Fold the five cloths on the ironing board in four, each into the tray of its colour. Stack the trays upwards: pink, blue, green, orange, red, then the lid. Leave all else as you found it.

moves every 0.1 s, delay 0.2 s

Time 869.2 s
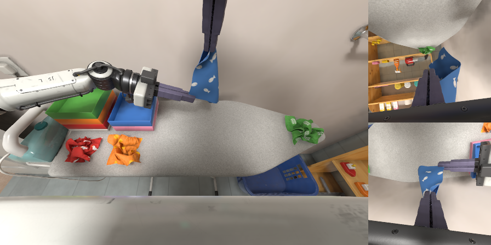C555 R518540326508594534406496533002e578475268 L510577325595533501499500600002e387546280 E500555

R502502500496506512500 L494495500500500506500
R502502500496506512500 L493494500500500506500
R502503500496507512500 L494494500500500506500
R503503500496507513500 L495494500500500507500
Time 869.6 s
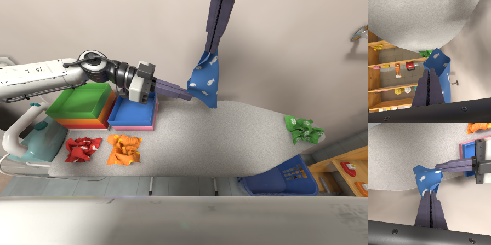C555 R519541326494596528411482542002e586478269 L508575325591541501499500600002e386540279 E500555

R503503500495507514500 L494494500500500507500
R503503500495507514500 L494493500500500507500
R503503501495508514500 L494493500500500507500
R503503501495508515500 L494492500500500507500
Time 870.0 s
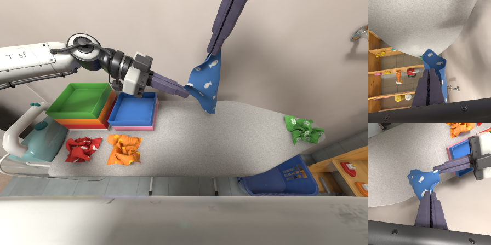C555 R520542327477595523422468553002e596483269 L505572325587550501499500600002e387533279 E500555

R504504501495508515500e524514495 L493492501500500508500
R505504501494508514500 L494492501500500509500
R505504501492508513500 L494492501500500510500
R505505501491509513500 L494491501500500511500e510476502
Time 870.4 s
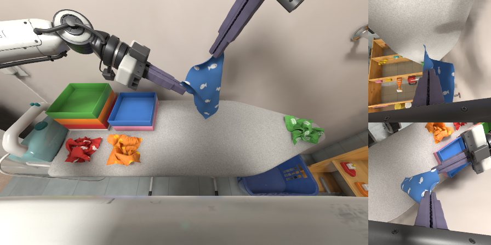C555 R522543327459590518437458565002e606489267 L502568325580560501499500600002e388525279 E500555

R506506501490509513500 L494491502500500512500e512474502
R506506500491508513500 L494491502500500512500e513476502
R506506501491509513500 L494490502500500511500e513478502
R506506501490509513500 L494491502500500511500
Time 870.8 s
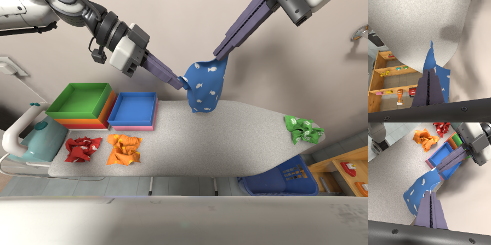C555 R525546327444582512455458579002e614497267 L499564326568573501499500600002e393515280 E500555

R506506501490508513500 L494492502500500511500
R506506502491508513500 L494493502500500512500
R505505501490508512500 L494493502500500512500
R504505501489507511500 L494494501500500511500
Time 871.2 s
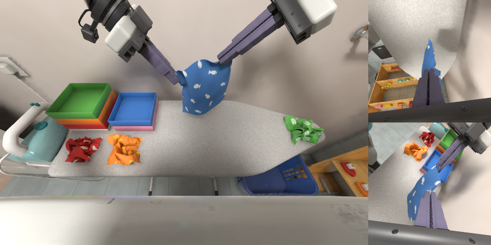C555 R527549328430571509474463589002e622505265 L497561327554584501499500600002e399506281 E500555

R504504501489505511500 L494496501500500511500
R504504501488505511500 L495496502500500511500
R504504501488505510500 L495496502500500510500
R503504501489505510500 L495496502500500510500
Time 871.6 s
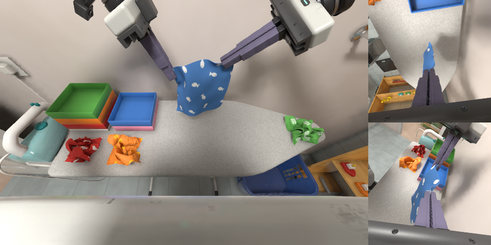C555 R529550328421561504485475596002e626513265 L495559327542591501499500600002e406500282 E500555

R502504501490504510500 L495497502500500510500
R503504501490504509500 L495497502500500509500
R503503501490504508500 L495498502500500509500
R502503500491504508500 L496498502500500508500
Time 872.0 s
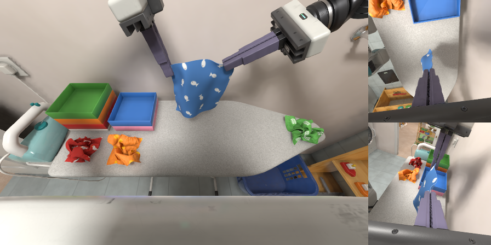C555 R530552329412548500495491599002e628518264 L492557328526596500499500600002e413496283 E500555

R502502501492504507500 L497498501500500507500e515491499
R501501501495502505500 L498499500500500505500
hold
hold
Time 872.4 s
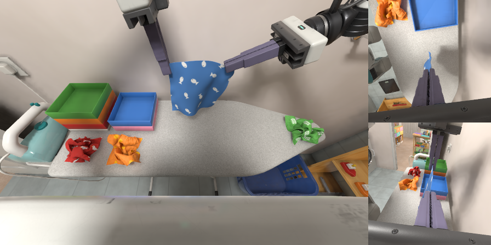C555 R531553329409541500500500600002e629522264 L491557329518598500499500600002e419492283 E500555

R500500500
hold
L500500500
hold
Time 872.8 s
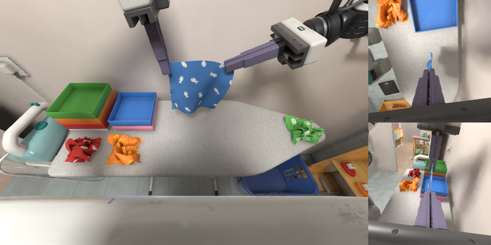C555 R531553329408540500500500600002e629522264 L491557329517598500499500600002e419492283 E500555

hold
hold
hold
hold
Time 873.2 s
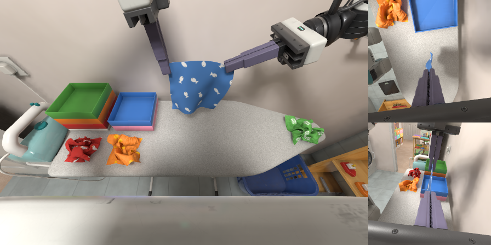C555 R531553329409540500499500600002e629522264 L491557329517598500499500600002e419492283 E500555

hold
hold
hold
hold
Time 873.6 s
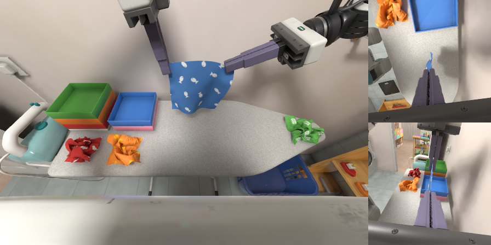C555 R531553329409540500499500600002e629522264 L491557329518598500499500600002e419492283 E500555

hold
R502506502500500497500 L502505503500500501500
R504513505500500493500 L504511505501500502500
R505516507500500492500 L505514507501500502500
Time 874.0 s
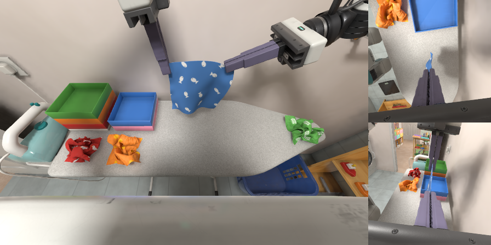C555 R531554329409542500499500600002e629522264 L491557329517599500499500600002e420492284 E500555

R505518507501501491500e495491504 L506514508501500503500
R506518507501501490500 L506515508501500503500
R506519507501500490500 L506516507502500503500
R506519508501500491500 L506516508502500503500
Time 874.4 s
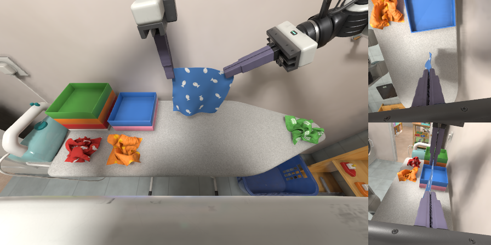C555 R534562333417555501500498600002e627519267 L494565333512599502499498600002e425494287 E500555

R506518507501501491500 L506515508501500503500
R506516507501501491500 L505513507501500502500
R505513506501500493500 L504511505501500502500
R503507504500500496500 L502506503
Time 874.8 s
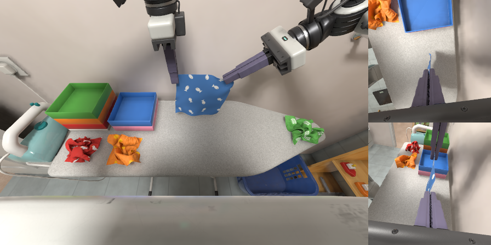C555 R536569335423564502500497600002e624516269 L496570336509600503500497600002e430496289 E500555

L501502501
hold
R500500499
hold
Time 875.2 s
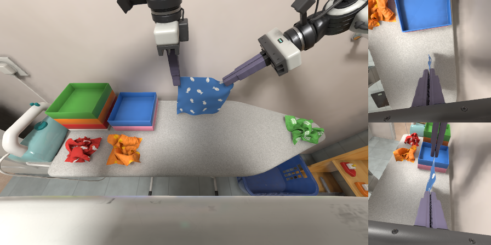C555 R537571336426567502500497600002e623516270 L497572336507600504499496600002e431497290 E500555

hold
hold
hold
hold
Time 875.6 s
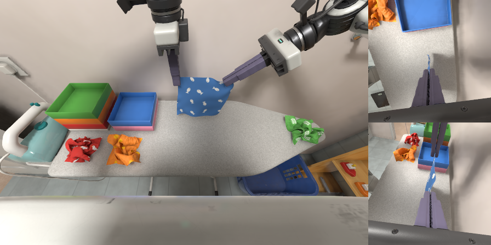C555 R537571336426567502500497600002e623516270 L497572336508600504499496600002e431497290 E500555

hold
hold
hold
hold
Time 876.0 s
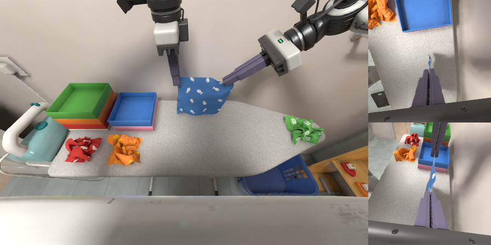C555 R537571336426567502500497600002e623516270 L497572336508600504499496600002e431497290 E500555

hold
hold
R501498503501500494500 L499505503501501501500
R501497505503501490500 L499510505502501501500
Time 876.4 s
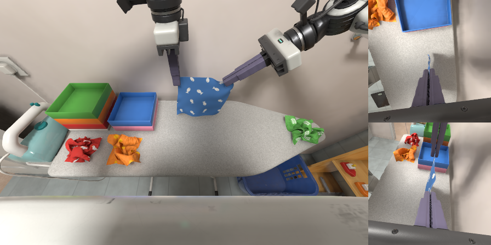C555 R537571336426567502500497600002e623516270 L497572336508600504499496600002e431497290 E500555

R500501500503501493500e500498499 L498514500503500500500
R500508493503500498500 L499516494504500500500
R502516486504500500500 L500517487504500500500
R502521481504500500500 L499518482504500501500e495493494
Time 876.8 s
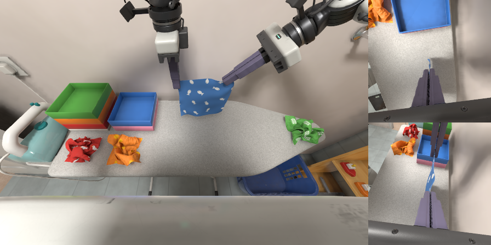C555 R537572336432573505500493600002e623515270 L497578336507599508500492600002e430497290 E500555

R501522480503500500500e514515485 L499518481503500500500e497493494
R501521480503500499500e513517487 L499519482503500500500
R501521481503500500500e512513486 L499519483503500500500
R501520480503500500500e511514486 L499519482503500500500
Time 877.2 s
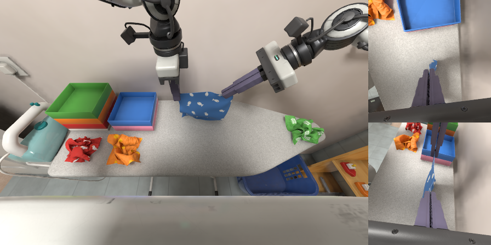C555 R537581328432573509500487599002e629520264 L497586329507599513500487599002e428495288 E500555

R501519479503500500500e511516485 L499519481503500500500
R501519480e510514485 L499518481
R501519480502500500500e509514485 L499518481502500501500
R501519479e508517486 L499518481
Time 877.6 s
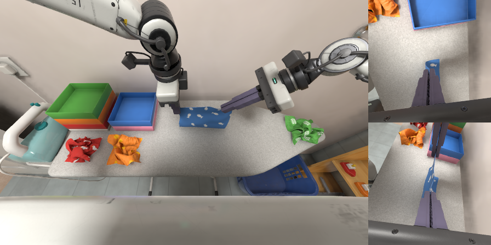C555 R537591318432572512500483599002e633526258 L497595320507598517500483598002e429493287 E500555

R501518479e507512487 L499517481
R501518479501500499500e507510485 L499517481501499500500
R501517480e506512486 L499516481
R501515480e506513486 L499514481
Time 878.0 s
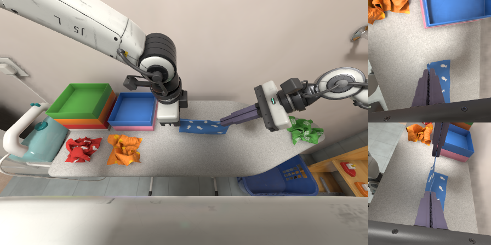C555 R537598310432572513500481598002e637532252 L496602312507598519500481598002e432492286 E500555

R501513480e506509485 L499512482
R501513481500500500500 L499512482
R501511482 L499510483
R501509484 L499509485
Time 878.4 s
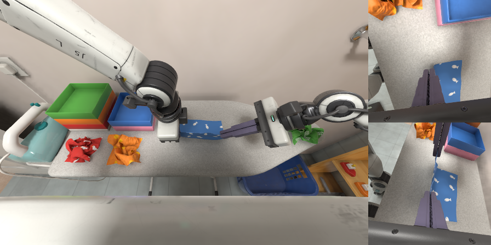C555 R537604302432572514499481598002e639536246 L497607304507598519500481598002e436490286 E500555

R501506490 L499505491
R501503496 L499502497
hold
hold
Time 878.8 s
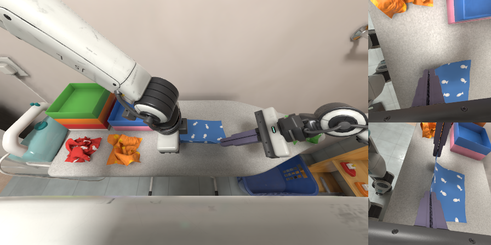C555 R537606297432572514499481598002e639538243 L497610300507598519500481598002e439490286 E500555

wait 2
R502496505498500500500 L499496504498500501500
R502491510495500500500 L499492508495500501500
R502490513493500500500 L499491511493500501500
R502491514493501499500 L500492513493500501500
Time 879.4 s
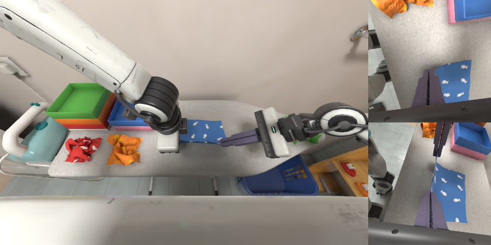C555 R537605299432572512499483599002e639537245 L497608301507598517500483599002e436491287 E500555

R502493516493501499500 L500495514493500501500
R502496518492500500500 L499497516492500501500
R502498520491500500500 L499499518491500501500
R502500520490500500500 L500500519491500500500
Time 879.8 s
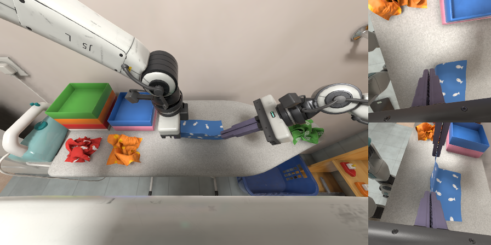C555 R537602305432573505500494600002e636534254 L497606306507600506500494600002e431498291 E500555

R502500520490500500500 L500501519491500500500
R502501520491500500500 L499502518491500501500
R501506520492501499500 L499505517491500501500
R501510519493501499500 L500508517492500501500
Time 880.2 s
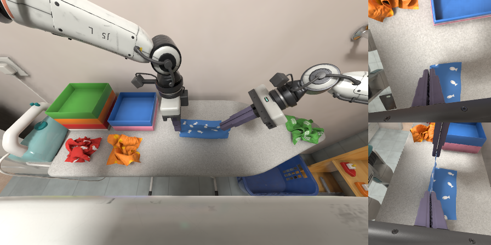C555 R538601313432573494499508600002e631533264 L497606314507599492500508600002e430507295 E500555

R501513517493500500500 L500511516493500500500
R502514517493500500500 L500512515494500500500
R501514516494500500500 L499512514494500500500
R501514514495500499500 L499512513495500501500
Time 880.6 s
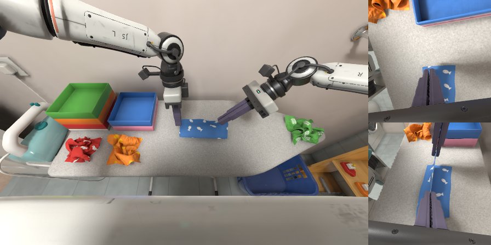C555 R538607322432571485500520598002e625535274 L497610322507598480500520598002e433516300 E500555

R501515512495500499500 L499512511496500501500
R502515512496501500500 L499512510496500500500
R501514511 L499511509
R501513509 L499510508
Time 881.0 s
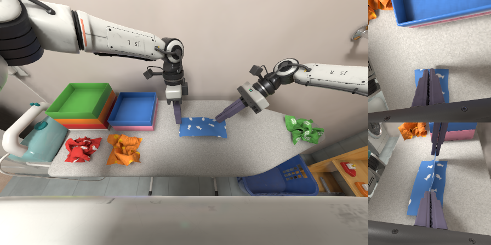C555 R538613328432570480500527596002e619539281 L497616327507596473500527596002e437524302 E500555

R501508505500500499500 L499506505
hold
L499501500
hold
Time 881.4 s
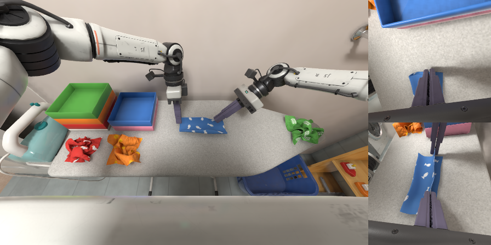C555 R538616330432570480500527596002e617541283 L497618329507596473500527596002e438526303 E500555

hold
R502498505502499499538 L500498506502500500538
R502494510504499498540 L500495512504500500540
R502490510507499495540 L500489512507500500540
R502487506508498492540 L501485508509500500540
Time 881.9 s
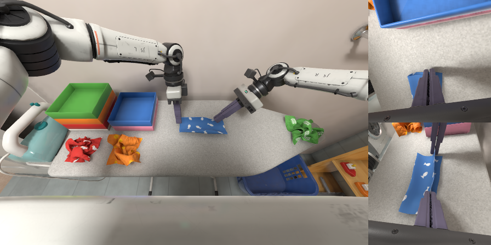C555 R538616331433571481500525597002e617540283 L497618331507597475500525597002e439526303 E500555

R502485501508498491540 L503483503508500500530e497477494
R502486498508499490534 L505484499507500500500e499478494
R503487496507499491500 L507485496507500500500
R503488494505499492500 L506487493506500500500
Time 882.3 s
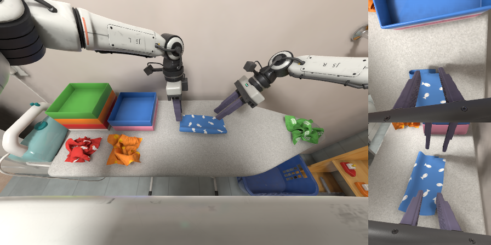C555 R539609333443582490500512599042e618531281 L498611333507599488500512599056e437517300 E500555

R501493496503499495500 L503492495
hold
hold
hold
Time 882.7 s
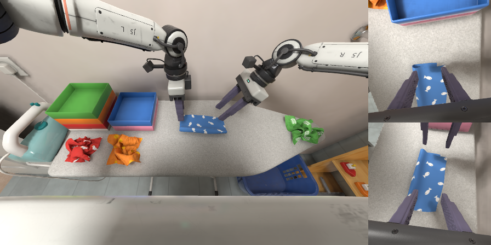C555 R540606332450586494500507600055e619527280 L500607331507600493500507600056e436512299 E500555

hold
hold
hold
R501501496501500498486 L503501498501500499486
R501502492502500495469 L505502496503500497469
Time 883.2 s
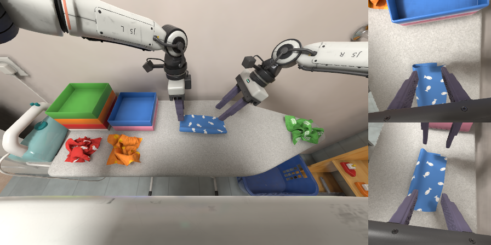C555 R539606332450586494499507600055e619527280 L500607331507600493500507600056e436512299 E500555

R501503490503500494500 L505502495504500496500
R501503489503500493460 L505502494503500496460
R502504489503500493460 L505504493503500495465
R502506489503500493471 L505505493503500495483
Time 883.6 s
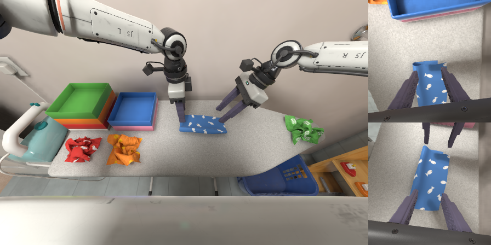C555 R540607328457590497500503600036e619523279 L502608329512599497500503600024e434511298 E500555

R502507489502500492500 L504506492501500496500
R501508488500500492485 L503507491500500496495
R501509488500500494500 L502509490500500497500
R501510489500499495500 L502509490500500498500
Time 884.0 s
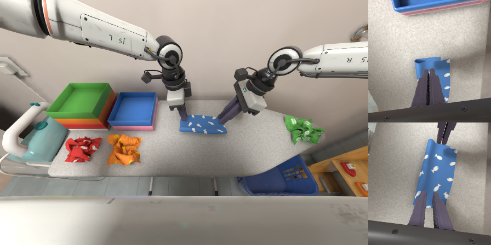C555 R541610323468595500500500600000e617519279 L504611326518598500500500600000e430511297 E500555

R501510490 L501509490
R500509491 L500509489500500499500
R500509491 L500509489
R500509491 L500509490
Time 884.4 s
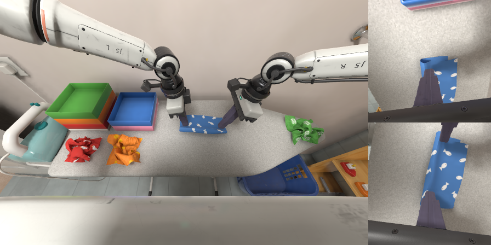C555 R541614318472596500499500600000e616519280 L504615321520598500500500600000e429512297 E500555

R500509491e504508499 L500509490
R500508492e506512498 L500508491
R501509493e503508499 L499508492
R500508495 L500507493
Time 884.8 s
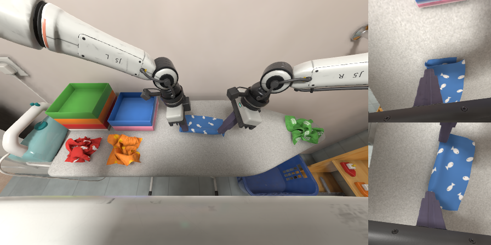C555 R541618314472596500499500600000e618522279 L504619317521598500500500600000e430512298 E500555

R499503497 L500504496
hold
hold
L500500500
